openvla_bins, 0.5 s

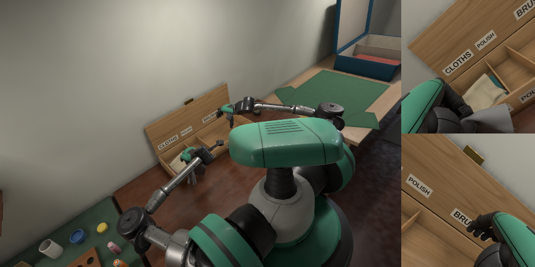R 135 -70 1138, -3 60 80, -65 -62 45, 85, tips 15 -4 124, 21 96 125, 4 96 125, -12 97 122, -28 98 106. L -31 141 989, 5 65 76, 62 58 -53, 0, tips 14 -38 125, 18 -54 126, 3 -52 126, -12 -47 121, -27 -88 110. Base. Camera 1692, -15 -75 -65

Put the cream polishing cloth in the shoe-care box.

128 128 128 128 128 128 225 128 128 128 128 128 128 128 128 128 128 128 128 128 128 128 118 128 154 116 135 121 0 128 128 128 128 128 128 128 128 128 128 128 128 128 128 128 128 128 128
